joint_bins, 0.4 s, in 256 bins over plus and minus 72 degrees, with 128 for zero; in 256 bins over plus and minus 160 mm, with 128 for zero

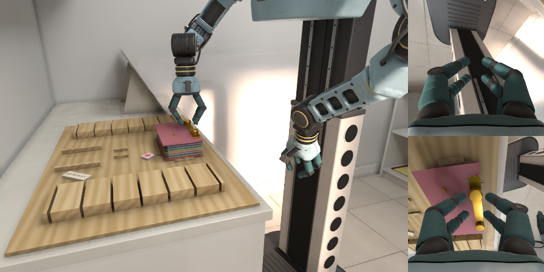R joints 19 45 -57 120 -140 86 77, 326 -144 885, 2 7 -100, -96 29 0, 31, tips 19 -24 131, 19 24 131, -19 22 130, -19 -22 130. L joints 32 45 -114 110 -140 38 3, 74 86 760, -31 -35 -88, 22 -93 29, 19, tips 19 18 131, 19 -18 131, -19 -18 131, -19 18 131. Torso joints 831. Base. Camera 666 633 1140, -43 -84 -34, -89 46 -2

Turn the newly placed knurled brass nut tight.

142 133 112 128 138 125 49 72 128 128 128 128 128 128 128 128 128 128 128 128 128 128 128 128 128 128 128 45 128 128 128 128 128 128 128 128 128 128 128 128 128 128 128 128
